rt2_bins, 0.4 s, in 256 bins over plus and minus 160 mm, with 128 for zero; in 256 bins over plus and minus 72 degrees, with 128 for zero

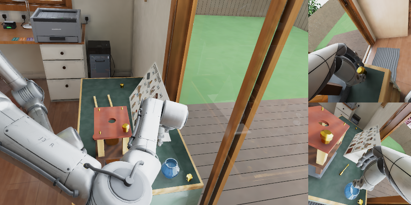R 619 -227 240, 0 2 -100, 47 88 2, 41, tips 14 22 134, 25 79 136, 6 79 136, -11 43 71. L 351 -179 28, 0 0 -100, -45 89 0, 21, tips 15 -31 134, 25 -67 135, 7 -68 135, -11 -43 69. Base. Camera 205 -751 866, 48 67 -57, 84 -53 9

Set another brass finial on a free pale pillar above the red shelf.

0 188 87 67 127 129 91 155 128 128 128 128 128 128 128 128 128 128 128 128 124 125 160 128 128 128 241 128 124 128 128 131 127 128 130 127 128 128 125 128 128 128
